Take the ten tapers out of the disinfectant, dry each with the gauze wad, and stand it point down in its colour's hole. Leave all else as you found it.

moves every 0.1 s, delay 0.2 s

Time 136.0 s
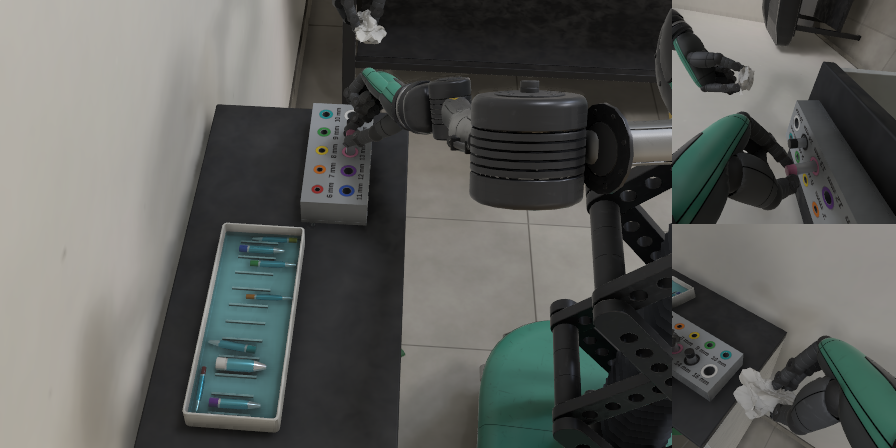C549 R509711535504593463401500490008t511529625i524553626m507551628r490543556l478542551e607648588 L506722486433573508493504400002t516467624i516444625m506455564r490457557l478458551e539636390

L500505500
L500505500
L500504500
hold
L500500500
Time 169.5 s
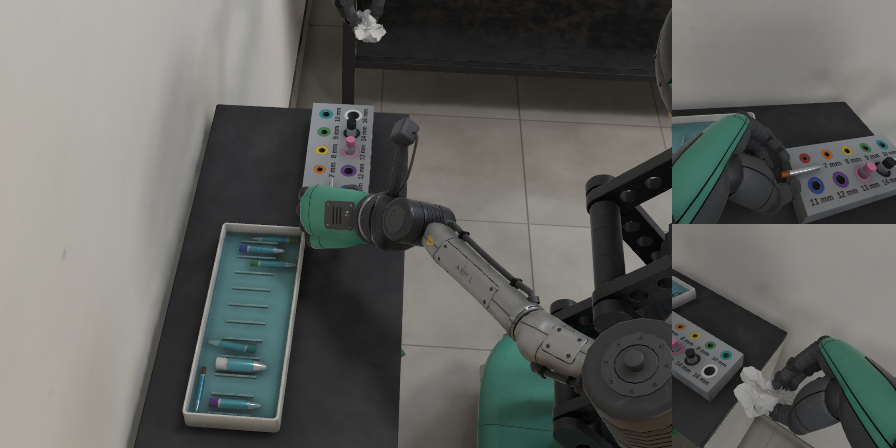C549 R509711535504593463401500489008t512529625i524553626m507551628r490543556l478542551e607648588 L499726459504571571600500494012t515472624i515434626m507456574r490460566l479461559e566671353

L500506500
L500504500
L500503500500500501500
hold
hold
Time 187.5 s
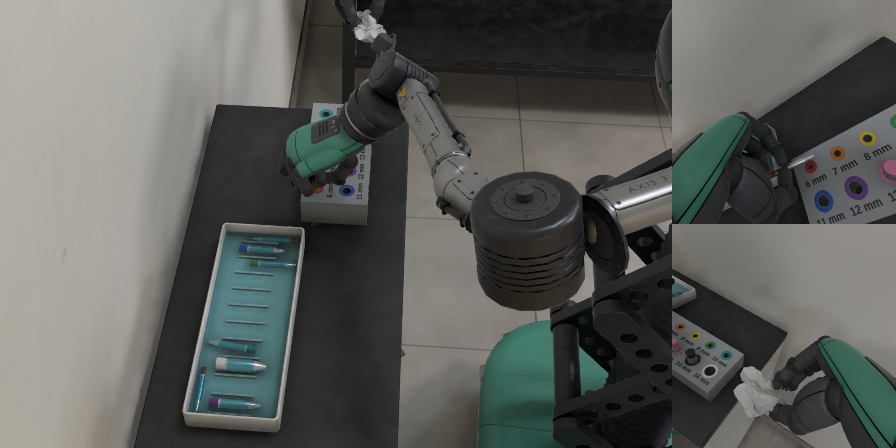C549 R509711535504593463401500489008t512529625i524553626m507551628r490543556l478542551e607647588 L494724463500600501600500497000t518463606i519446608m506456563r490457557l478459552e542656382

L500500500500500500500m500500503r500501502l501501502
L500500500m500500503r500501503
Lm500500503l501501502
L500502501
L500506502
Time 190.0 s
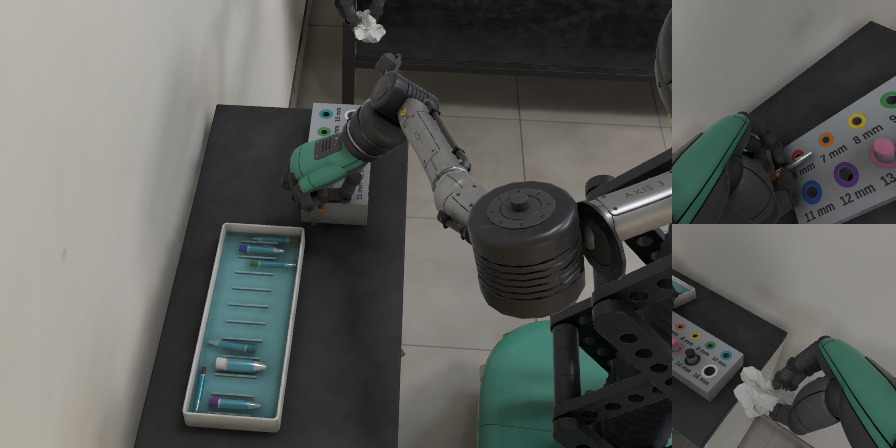C549 R508711535504593463401500489008t512529625i524553626m507551628r490543556l478542551e607647588 L495732464500600500600500495005t518468606i518440608m506456569r490458561l479460555e542659382

Lm500501504
R499500496501500500500 Lr500500502l500500502
R498500489502500500500 L500498500r500500502
R496500476504501500500 L500496500l500500501
R493500463506501501500 L500492500r500501501
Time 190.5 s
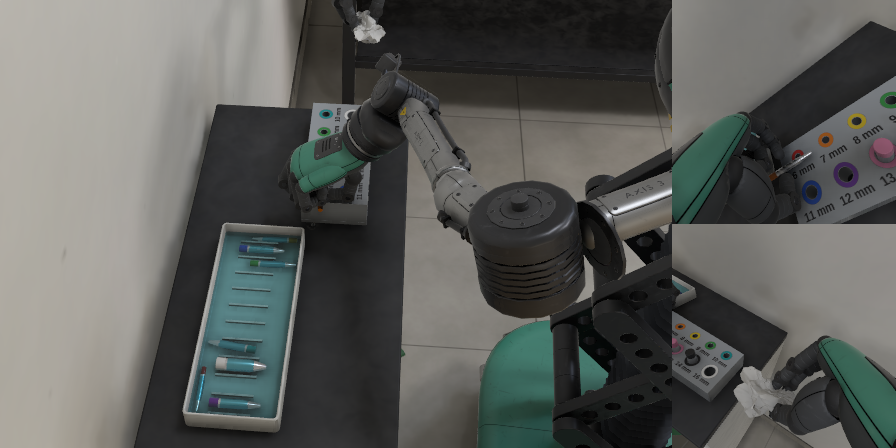C549 R508711534504593464401500489008t512529625i524553626m507551628r490543556l478542551e607647588 L495731464500600500600500495009t518470606i518436608m506457573r490458564l478460558e542659382

R491500453508501501500 L500487499r500501501
R490500448509502501500 L500481499m500500501l501501501
R489500446510502501500e455493478 L501479494504499500500
R489501445510502501500e452492472 L502479485511498500500
R489501445510502501500 L503482472521496500500e526496450
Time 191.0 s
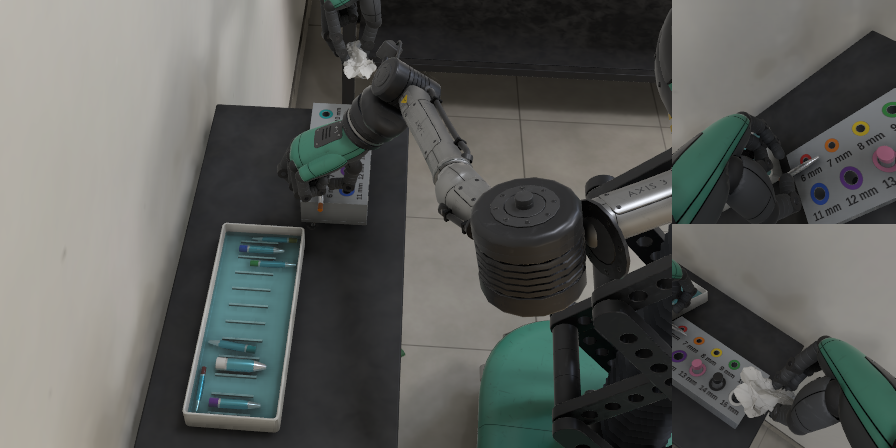C549 R504712514502597476400500491008t512529625i524553626m507551628r490543556l478542551e593646583 L495725464500600501600500495009t518470606i518436608m506457574r490459565l479461559e542657381

R489503445509502501500 L504486460529494500500e541501436
R490504447509502501500 L505491453534493501500e555505432
R491507450509502501500 L505499451536493501500e561507440
R492505459507502501500 L505503457533494502500
R494505471505501500500 L505506467525496502500
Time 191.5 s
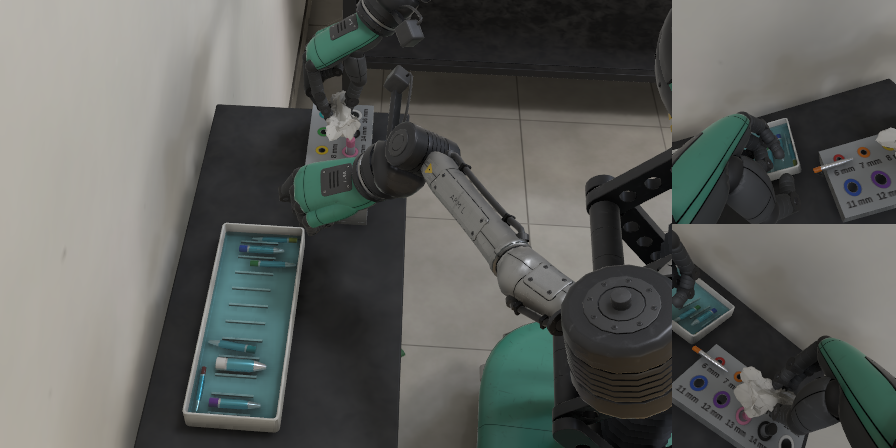C549 R499714487501600493400500495008t512529625i524553626m507551628r490543556l478542551e569643565 L497718448497590544600501504009t518470606i518436608m506457574r490459566l479461560e558656356

R497503485503501500500 L504505481516498502500
R499502495
R500500500 L500501499502499500500
hold
hold
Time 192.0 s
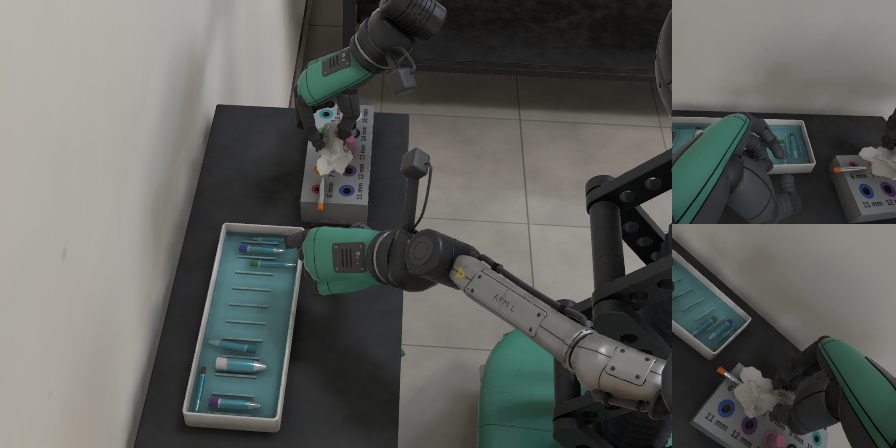C549 R497716476500600500400500497008t512529625i524553626m507551628r490543556l478542551e560644551 L498719437493571570600501509009t518470606i518436608m506457574r490459566l479461560e576658342

hold
Lt500501502i499499502
R500500500 Lt501507509i498491510
Lt501519517i497475517
Lt500531516i498467513
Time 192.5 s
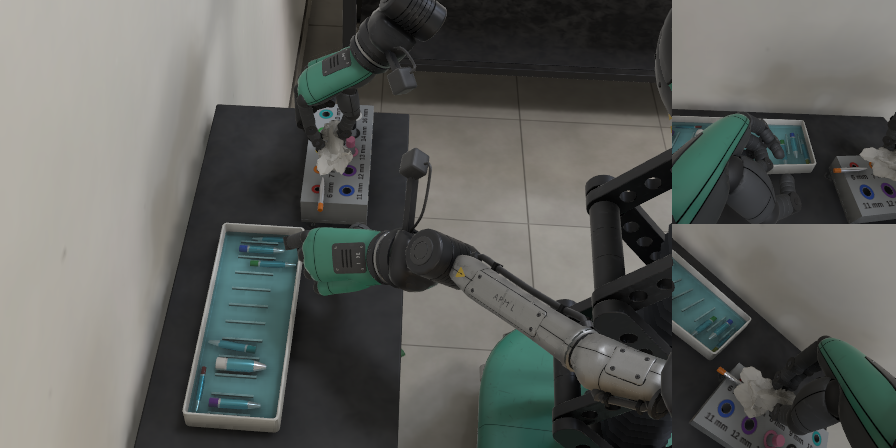C549 R497716476500600500400500496008t512529625i524553626m507551628r490543556l478542551e560644551 L498719437492571570599500510010t518471607i517435610m506457574r490459566l479461560e576658342

Lt498531508i500474505
Lt498521501i501485499
Lt498511498i501493498
Li500497499
Lt499502499
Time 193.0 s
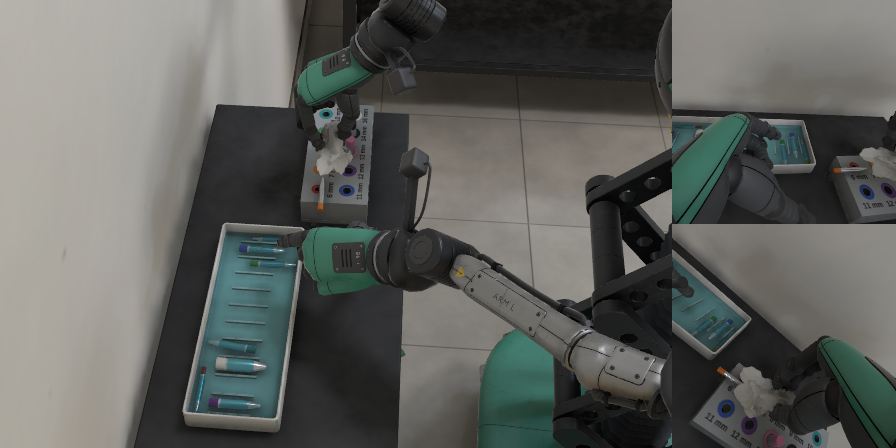C549 R497716476500600500400500496008t512529625i524553626m507551628r490543556l478542551e560644551 L498719437492571570599500510067t517509624i515397625m506457574r490459566l479461560e576658342

R501499505499499500500 L500500505500501500500t499493501i500506501
R503499514498499500500 L498501514500503500500t499488501i500512501
R505498527496499500500 L496502526500506500500t500485501i500512501
R508497539493499500500 L495505537500508500500t500488500i500511500
R509496548491499499500t504521494 L495506541500508500500t500489500i500512500
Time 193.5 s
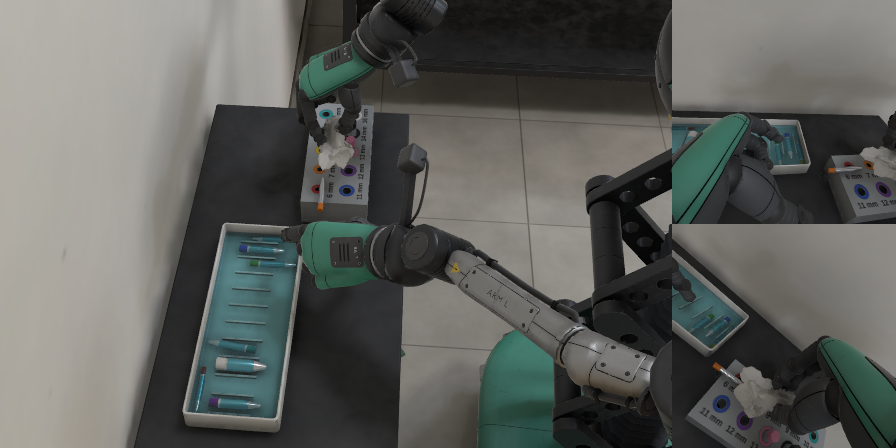C549 R497716480500600498400500496008t512529625i524553626m507551628r490543556l478542551e561644554 L497720441495571570600500507056t515502624i515405625m506457574r490459566l479461560e575659344

R510496550491498499500 L495508536500507500500t500487500i500512500e474506522
R511496550491498499500t504520495 L496507527500506500500t500488500i500511500
R511496549491498499500 L498506517500504500500t500490500i500512500
R510497549491499499500 L500504510t500491500i500512500
R510497549491499500500 Lt500491500i500505500
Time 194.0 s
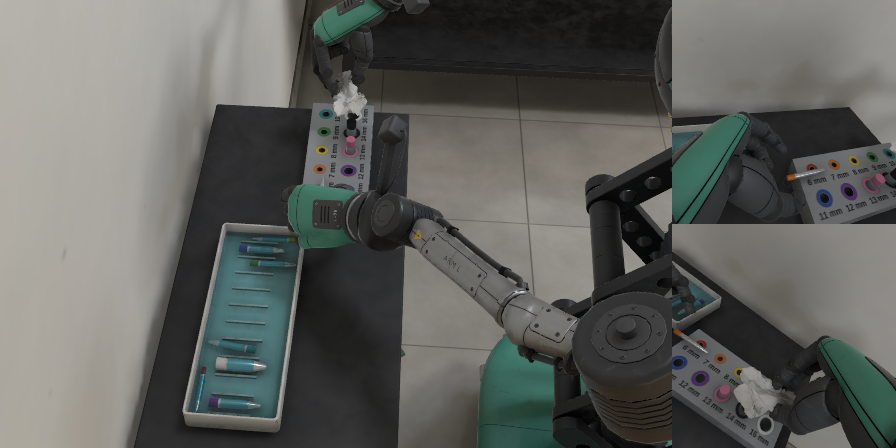C549 R502714504501598483400500493008t512529625i524553626m507551628r490543556l478542551e579645574 L495723458504571570600500494028t515483625i515423626m506457574r490459566l479461560e562662353

R510497550491498499500 Lt500497500i500505500
R510497550492498499500 Lt500496500
R509497543493499499500 Lt500498499i500504499
R507498533494499499500 Lt500492498i500508498m500500498r500500498l500499498
R504498520 Lt500499500i500501500m500499500r500500501l500499500
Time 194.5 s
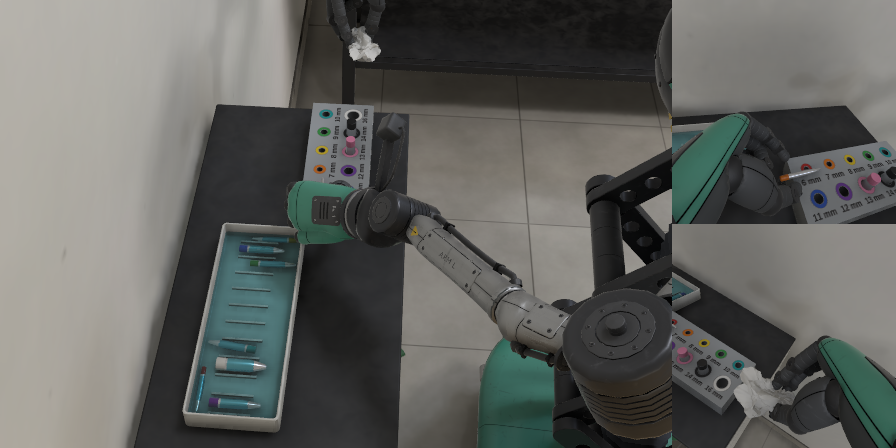C549 R507712528503594467400500490008t512529626i524553626m507551628r490543556l478542551e601647586 L495724460504571570600500494014t515475625i515433626m506457574r490459566l479461560e560663355

Lt500496499i500504499m500500499r499500500l500500499
Lt501495499i501505499m500500497r500500497l500500498
R500500500500500500500 Lt500501501i500497501m500500501r500500501l500501501
Li499495501
Lr500500502l500500502
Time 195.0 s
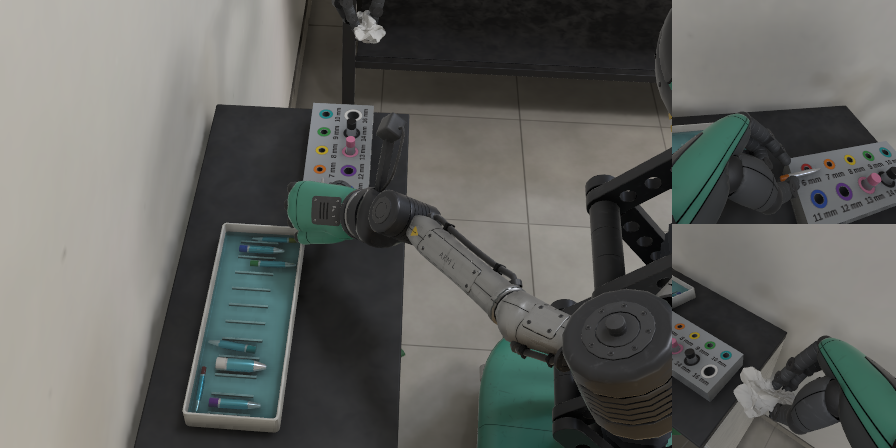C549 R508711535504593463401500489008t512529626i524553626m507551628r490543556l478542551e607648588 L495724460504571570600500494004t516468623i516440624m507457572r490460564l479460557e560664355

L500501500
L499504499501501500500
L499507499
L499509499
L500508500
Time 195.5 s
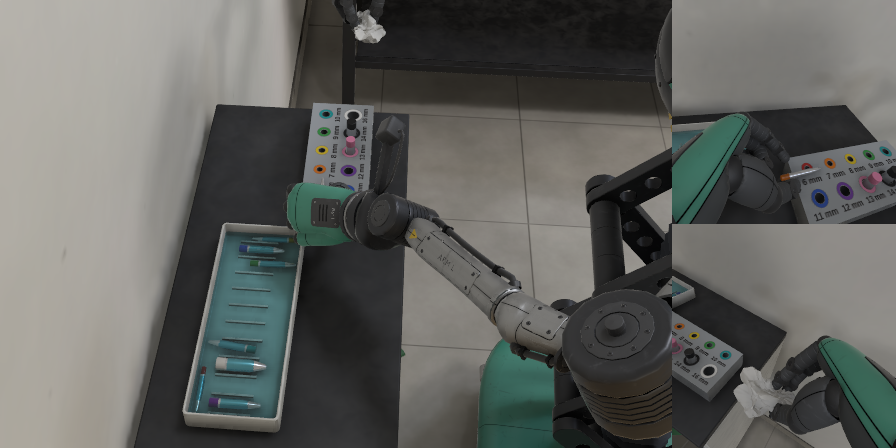C549 R508711535504593463401500489008t512529626i524553626m507551628r490543556l478542551e607648588 L495725459505570571600500493011t515472625i515435625m507456574r490460566l478461560e560664355

L500506500
L500504500
L500503500
L500503500
hold
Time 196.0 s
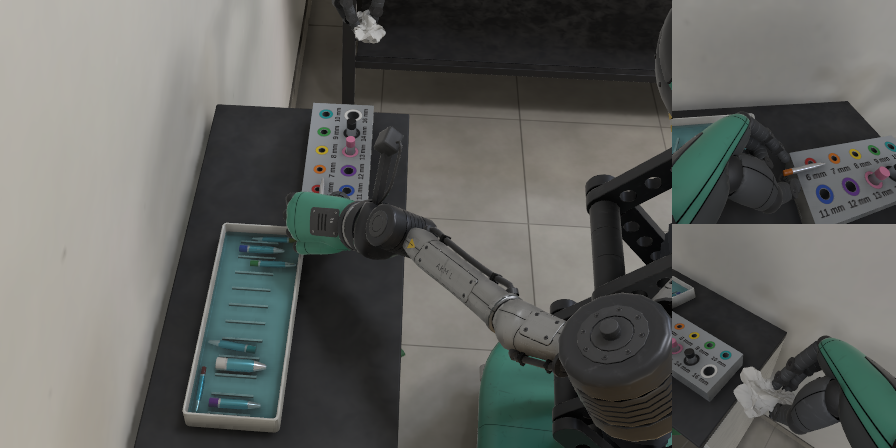C549 R508711535504593463401500489008t512529626i524553626m507551628r490543556l478542551e607648588 L495729459505570571600500493011t515472625i515435625m507456575r490460566l478461560e560666356

hold
hold
Lt500493499i500504500
hold
Lt500494500i501504500
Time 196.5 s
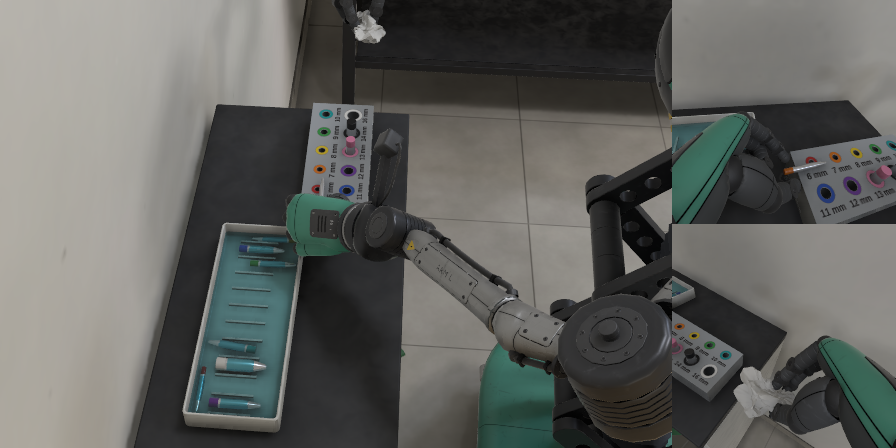C549 R508711535504593463401500489008t512529626i524553626m507551628r490543556l478542551e607648588 L495729459505570571600500493011t515471625i515435625m507456575r490460566l478461560e560667356

Lt500497500i501504500
Lt500497500i501504500
Lt500496500i500504500
Li500504500
Lt500496500i500504500
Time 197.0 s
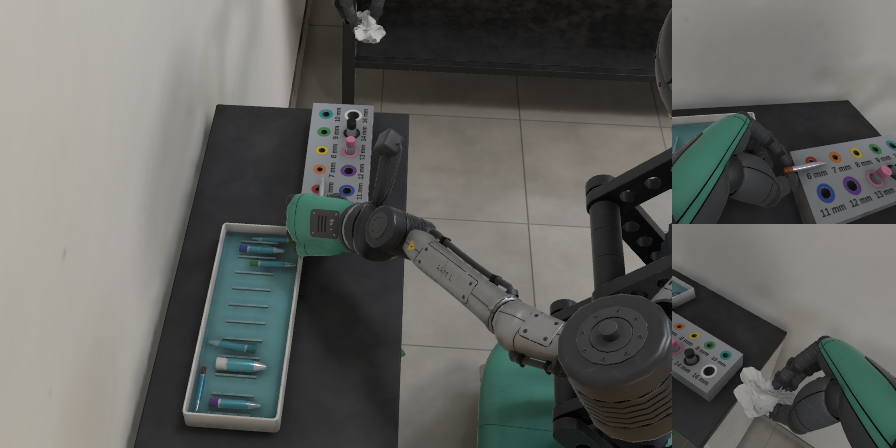C549 R508711535504593463401500489008t512529626i524553626m507551628r490543556l478542551e607648588 L495729459505570571600500493000t515463624i516441625m507457574r490460566l478461560e560667356

Lt500498499i500503499
Lt500493497i501507497m500500498r500500498l501500498
Lt501487495i502512495m500500497r500500497
Lt501486495i502512495m500500497r500500497l501500497
Li502512495m500500497r500500497
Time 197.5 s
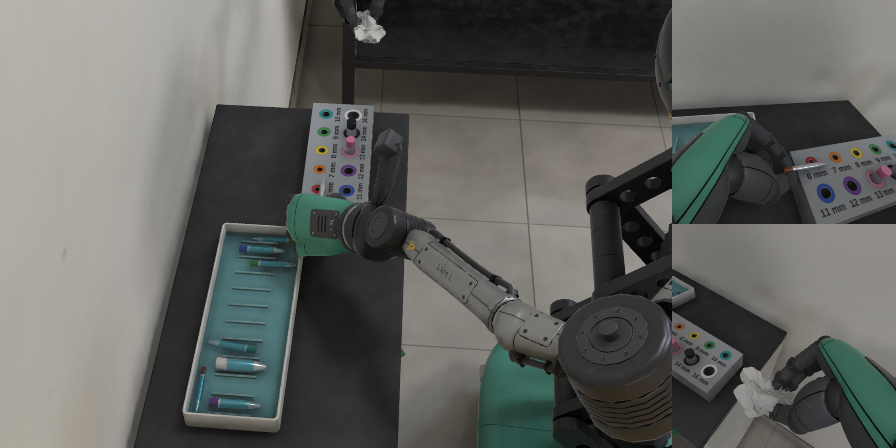C549 R508711535504593463401500489008t512529626i524553626m507551628r490543556l478542551e607648588 L495729459505570571600500493000t515461624i516444625m507456573r490460565l479461559e560666356

Lm500500497r500500497l501500498
Lm500500497r500500497l500500498
Li502512496m500500497r500500497l500500498
hold
Lm500500497r500499497l500499498
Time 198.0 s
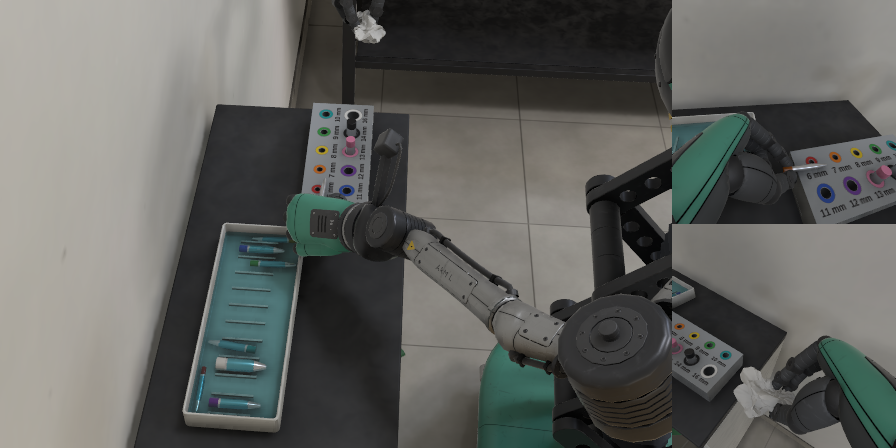C549 R508711535504593463401500489008t512529626i524553626m507551628r490543556l478542551e607648588 L495729459505570571600500493000t515461624i516444625m507456569r490460560l479461555e560667356

hold
Lt502487495m500500497l500499498
hold
L500499500m500499498r499499499l500499499
L500498500
